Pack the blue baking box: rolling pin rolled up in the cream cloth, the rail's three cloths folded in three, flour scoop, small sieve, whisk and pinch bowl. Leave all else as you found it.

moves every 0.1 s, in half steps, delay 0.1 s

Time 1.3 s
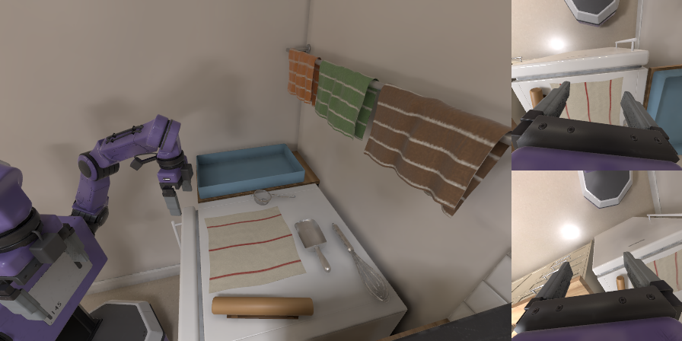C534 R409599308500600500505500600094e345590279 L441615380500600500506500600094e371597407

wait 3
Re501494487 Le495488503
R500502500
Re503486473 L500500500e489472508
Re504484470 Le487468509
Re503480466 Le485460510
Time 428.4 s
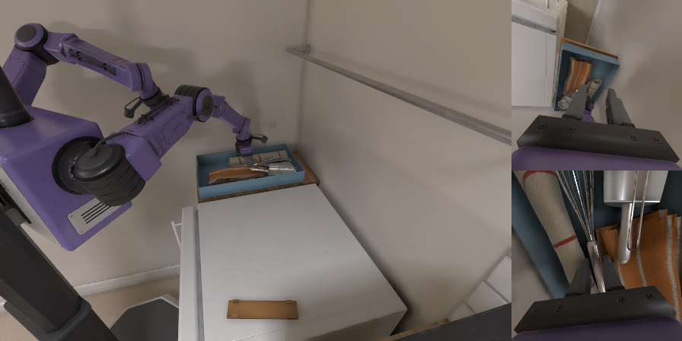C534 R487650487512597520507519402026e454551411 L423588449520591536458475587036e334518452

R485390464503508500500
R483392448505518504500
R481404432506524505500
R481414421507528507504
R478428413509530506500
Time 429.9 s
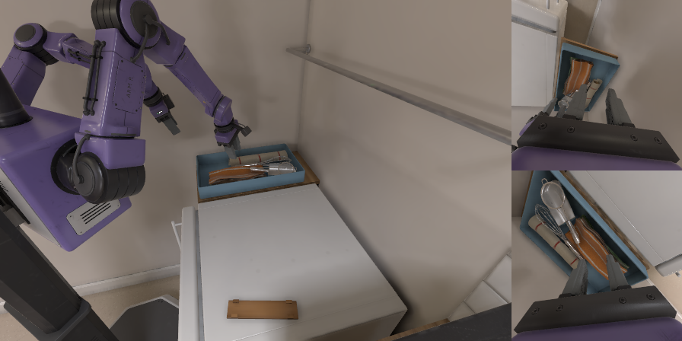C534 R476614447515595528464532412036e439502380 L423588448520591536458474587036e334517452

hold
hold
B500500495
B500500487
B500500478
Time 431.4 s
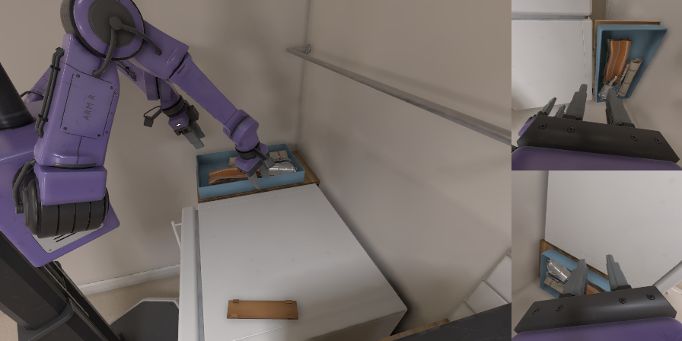C534 R501614398524595520434531432036e442502350 L453588419532591526493475596036e372517456

B500500417
B500500417
B500500418
B500500420
B500500423
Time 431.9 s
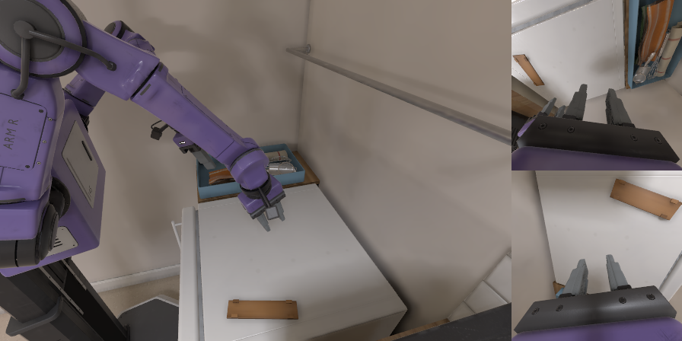C534 R507614354529595512416531455036e436502326 L468588389539591515523474594036e401517448

B500500426
B500500431
B500500437
B500500444
R500500503 B500500451
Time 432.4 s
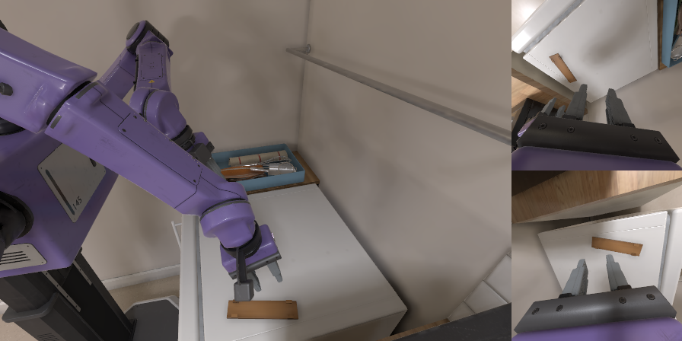C534 R501614315531595504407531479036e425502307 L472588360541591505547474584036e424517435

B500500458
B500500466
L500498503 B500500475
R501500502 B500500485
R501500504 L501500504 B500500494
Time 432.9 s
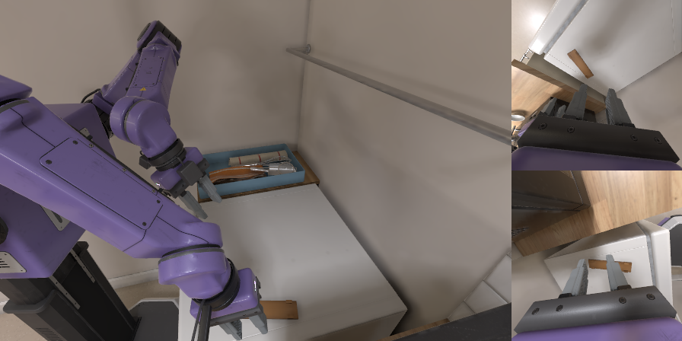C534 R494614296531595499405531493036e417502299 L471588344542591498559474577036e435517425

L501500504
hold
hold
hold
hold
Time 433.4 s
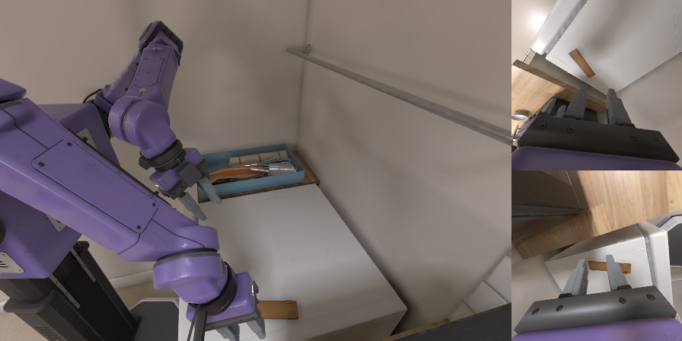C534 R493614295531595499405531494036e417502299 L471588343541591498560475576036e435517425

R488500472500502500500
R474500445499506498500
R466500421500508497500
R464502408500508497500
R470502402500508497500
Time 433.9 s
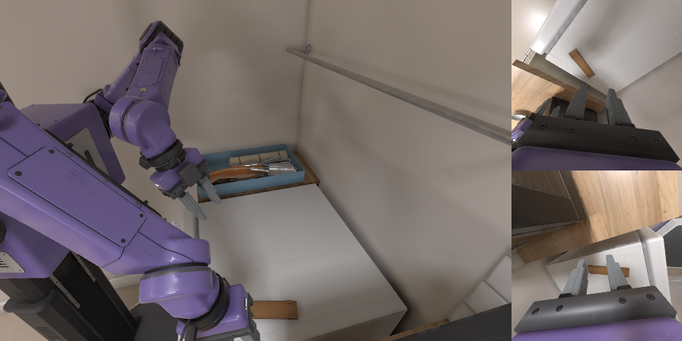C534 R490614288532595498405531496036e415501295 L471588343541591498560475576036e435517425

R474504398500508500500
R482504395499508498500
R484506391500508497500
R490506385500508497500
R494506377500508497500
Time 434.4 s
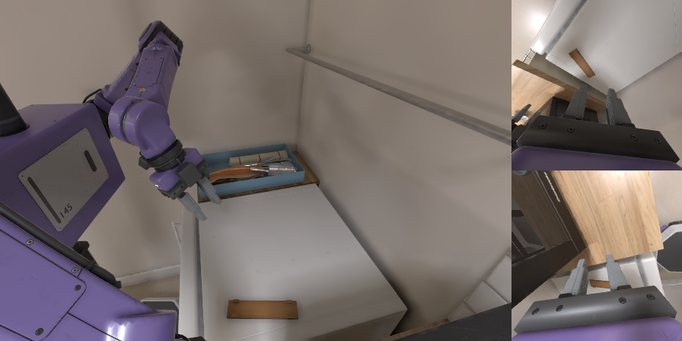C534 R485615268533594497406533501036e412501282 L471588343541591498560475576036e435517425

R498506372500508497500e492522427
R500508372500508497500
R503510376500508497500
R504510382500508497500
R506510388
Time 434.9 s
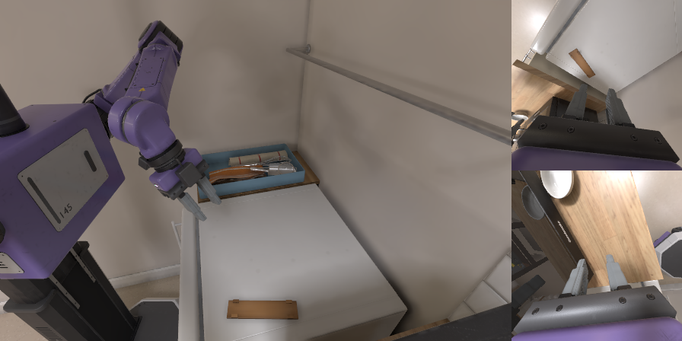C534 R485616243535594496406535506036e410505266 L471588343542591498560475576036e435517425

R508510394500504497500
R510510400
R512510403500504497500
R513512408
R513512410500504497500
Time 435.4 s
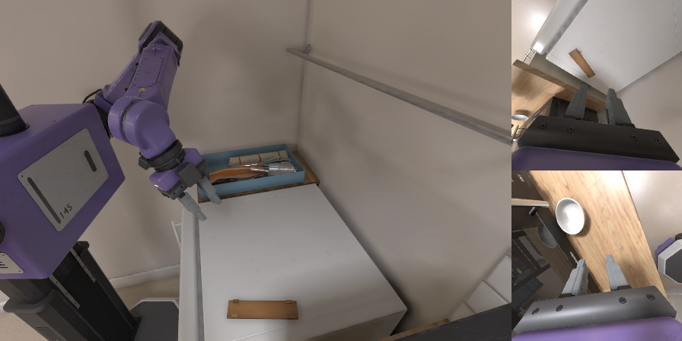C534 R487618222536593496407536509036e409513253 L471588343542591498560475576036e435517425

R513512415
R513512422
R510508444499502498500
hold
hold
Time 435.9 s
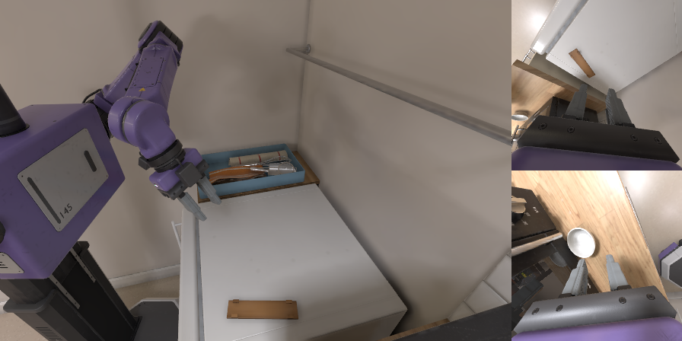C534 R489621206537593496408537511036e410522244 L471588343542591498560474576036e435517425

R500500497
hold
hold
R514520500501508504500e532512511
R527540500503516510496e559528517
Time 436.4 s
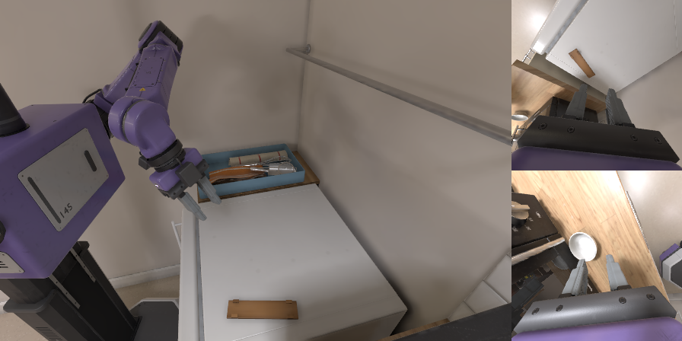C534 R490621204537593495408537511036e410523244 L471588343542591498560475576036e435517425

R534556500504522512500e575540523
R534560500503522515500e574548521
R529560499502518513500
R523558498503510510496
R517552496501504509500
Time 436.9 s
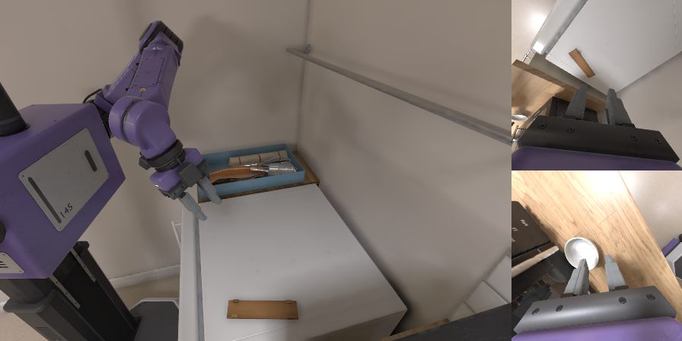C534 R495631204529596493407529523032e422531247 L472588343541591498560475576036e435517425

R512546496503502508500
R510538497502500506500
R507530500
R504522499
R504516499
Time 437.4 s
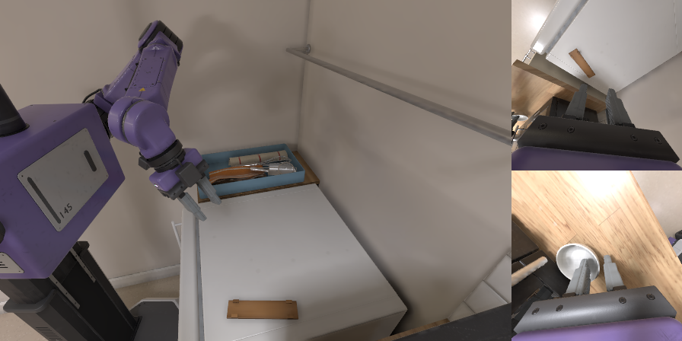C534 R498640203523597494406524525028e428540247 L471588343542591498560474576036e435517425

R502510499
hold
hold
hold
hold
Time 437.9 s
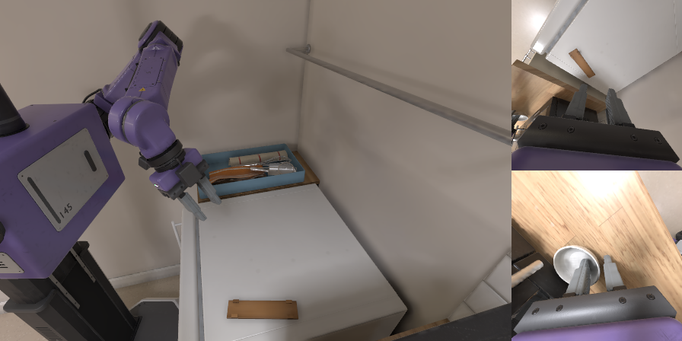C534 R499642203523597494406524525028e429542247 L471588343541591498560474576036e435517425

R500500500500500500493
hold
hold
R498500501500500500493
hold
R498498501500500500495
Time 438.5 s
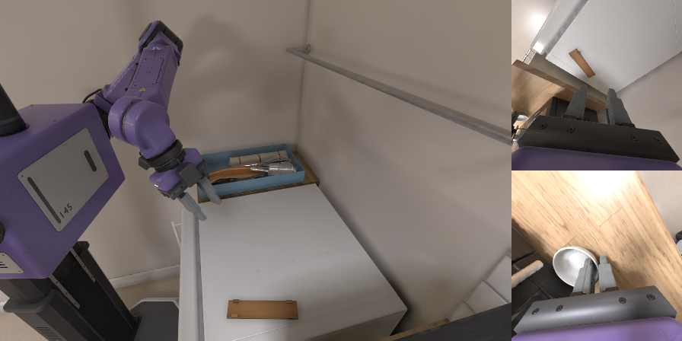C534 R499642203523597494406524525014e429542247 L471588343542591498560474576036e435517425

hold
R500500500500500500495
hold
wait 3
R497494502
R490488507
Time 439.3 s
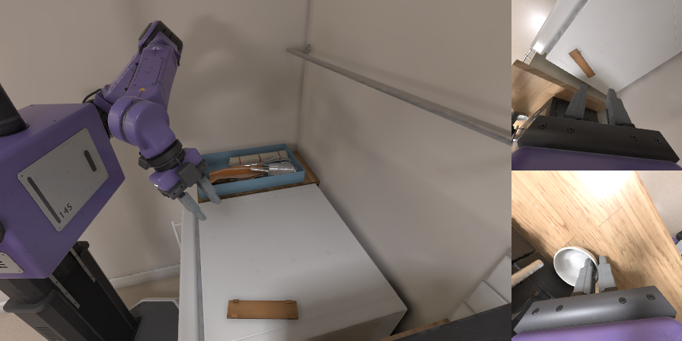C534 R498642203524597494406525525012e429541247 L471588343542591498560474576036e435517425

R478480518
R468476528
R464476533
R466478531500500500492
R471480528
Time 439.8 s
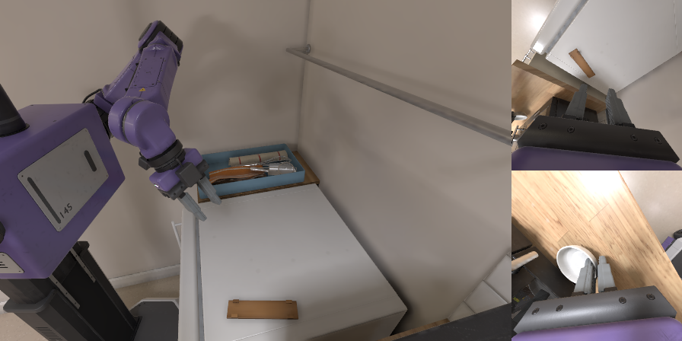C534 R494638207524597494406524525011e426535248 L471588343541591498560474576036e435517425

R477482523
R486488518
R490492510
hold
R498498501
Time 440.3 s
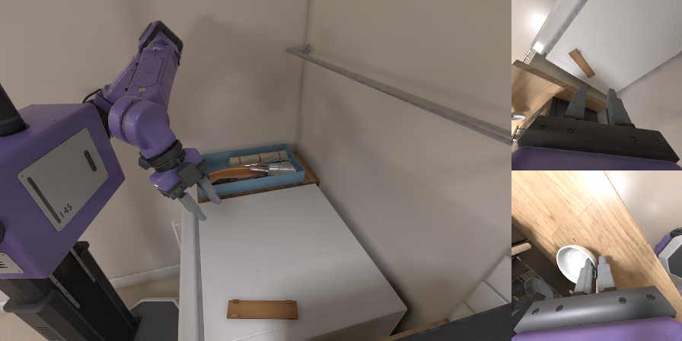C534 R490635211524597494406525525011e423528250 L471588343541591498560474576036e435517425

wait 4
R501498502
hold
hold
R486490522499496498500
R472480544498492494500
R459472563499490491500
R456470573497488490500
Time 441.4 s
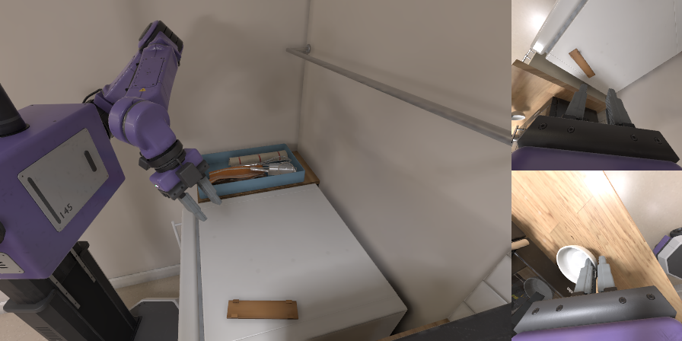C534 R489635213525597494406525524011e422526251 L472588343541591498560474576036e435517425

R459474580497488490500
R464478584499486491500
R471482591500482493500
R475484596501478494500
R476486605500476497500
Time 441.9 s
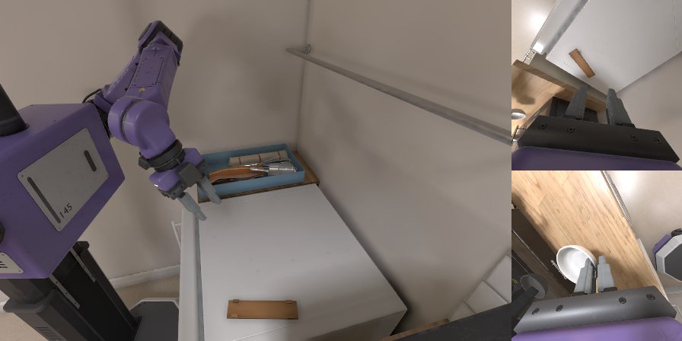C534 R481629229532595495407532515011e413514255 L471588343541591498560474576036e435517425

R475486611500474497500
R473488614500474497500
R474490616500472497500
R476492612500472497500
R479492608500472497500
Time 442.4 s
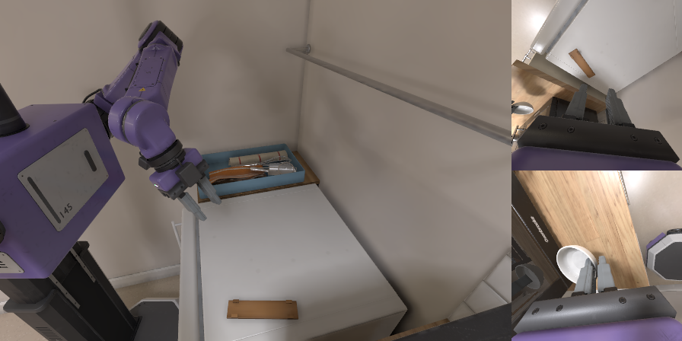C534 R476627251535594500406535499011e409507261 L471588343541591498560474576036e435517425

R482494603500474497500
R487494600502474499500
R498496597502474499500
R507494596502472499500
R515496594500472500500
